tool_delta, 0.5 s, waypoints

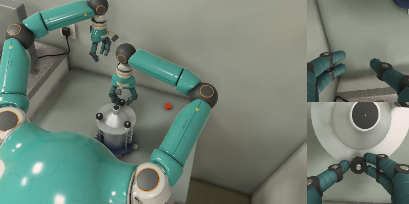R -29 798 708, -2 100 -4, -99 -1 14, 21, tips 0 -21 146, 12 17 147, -12 18 147. L -143 735 909, 0 100 0, -44 0 -90, 37, tips 0 28 146, 12 -27 146, -12 -26 146. Base. Camera 999, 9 74 67, 99 -12 0

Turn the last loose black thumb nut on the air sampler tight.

R500499500500499517480t500525489i500483492m500480492 L500500500500500500501t500500500i500500500m500500500 B500500500
